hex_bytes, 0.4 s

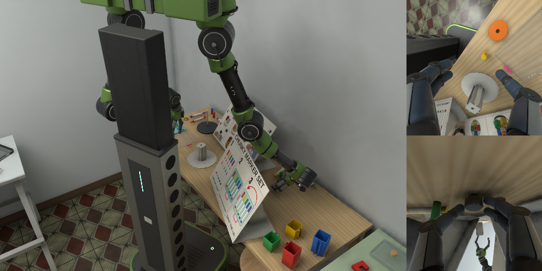R 329 1143 1245, -54 75 37, -57 0 -82, 34, tips 0 -26 145, 12 25 146, -12 24 146. L -185 1036 1557, -11 96 -24, 40 27 88, 79, tips 0 49 145, 12 -48 147, -12 -47 147. Base. Camera 1169, -2 56 83, 100 3 0

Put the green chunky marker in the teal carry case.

78C6AC4DF70FAB7A8B9FB8007DB8008008277FF8008268007FB8017FF8008008005DF800800800800800800800800800800800800
